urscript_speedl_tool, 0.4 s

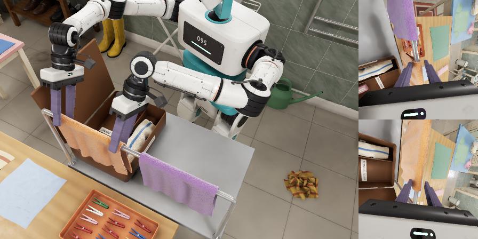R -339 702 528, -13 86 -49, -39 -50 -78, 43. L -155 702 438, -31 86 -40, -39 -50 -77, 42. Base. Camera 1066, 3 79 61, 100 -4 0

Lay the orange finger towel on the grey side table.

speedl(in_tool([0.000, 0.000, 0.000, 0.00, 0.00, 0.00]), a=5) # right
rq_move(182) # right
speedl(in_tool([0.000, 0.000, 0.000, 0.00, 0.00, 0.00]), a=5) # left
rq_move(180) # left
set_base([0.000, 0.000, 0.000])
